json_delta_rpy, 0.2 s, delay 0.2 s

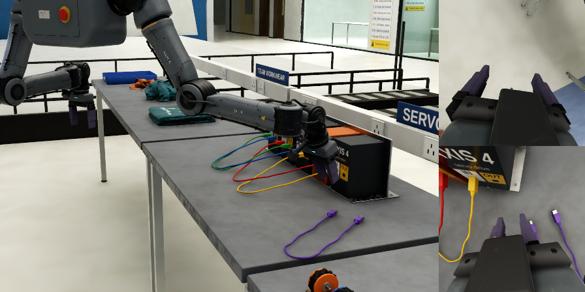R 252 -754 97, 41 -13 -90, -30 -95 0, 34. L 251 301 122, 0 0 -100, 0 -100 0, 94. Base. Camera -1152 -1352 587, 79 56 -26, 57 -82 0

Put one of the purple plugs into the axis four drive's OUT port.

{"right": {"position": {"x": -25.0, "y": -12.8, "z": -24.5}, "rotation": {"roll": -0.1, "pitch": -0.3, "yaw": 5.4}}}
